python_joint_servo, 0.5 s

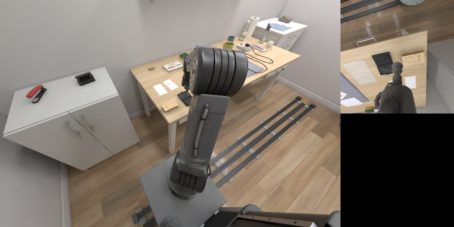R joints 50 16 16 107 -5 58 -31, 415 -258 933, 0 0 -100, 0 100 0, 40. Torso joints 391. Base. Camera 4 112 1440, 53 -32 -79, -52 -85 0
arm.servo_j([0.868, 0.288, 0.278, 1.864, -0.096, 1.006, -0.549])
arm.gripper.move(0.040)
torso.move(0.391)
base.move(0.000, 0.000, 0.000)

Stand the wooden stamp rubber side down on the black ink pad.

arm.servo_j([0.699, 0.505, 0.338, 1.734, -0.201, 0.936, -0.280])
